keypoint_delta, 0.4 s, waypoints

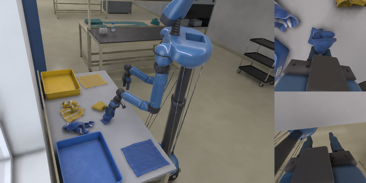R 1 1072 1744, 0 100 0, -51 0 86, 59. L -115 1147 1402, -33 93 -12, 62 32 72, 21. Base. Camera 2045, 6 54 84, 99 -11 0

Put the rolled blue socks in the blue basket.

R500500500 L495399433459485508491493499 B500500500
